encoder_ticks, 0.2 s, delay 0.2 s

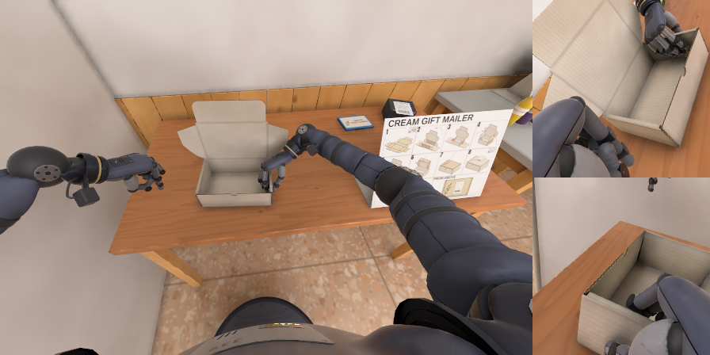R joints 61 23 -69 56 118 -83 -63, 517 -71 821, -45 17 -88, -2 98 20, 4, tips 17 37 124, 22 57 126, 5 55 124, -12 52 121, -27 54 109. L joints 29 69 -27 120 83 -58 -11, 475 250 942, 9 -11 -99, -67 73 -14, 0, tips 21 -44 81, 18 -48 125, 6 -43 74, -10 -40 66, -22 -39 60. Torso joints 663. Base. Head -7 51. Camera 126 -9 1369, 63 -8 -78, -12 -99 0
2741,2315,1258,2683,3396,1102,1334,4,17,37,124,22,57,126,5,55,124,-12,52,121,-27,54,109,2375,2833,1743,3413,2997,1392,1928,0,21,-44,81,18,-48,125,6,-43,74,-10,-40,66,-22,-39,60,663,0,0,2048,1970,2627

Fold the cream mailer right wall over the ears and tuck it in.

2743,2320,1260,2689,3396,1099,1336,3,16,35,124,21,58,125,5,56,124,-12,53,122,-27,55,109,2375,2833,1743,3413,2997,1393,1927,0,21,-45,81,17,-48,124,6,-43,75,-10,-40,66,-23,-38,61,663,0,0,2048,1970,2627
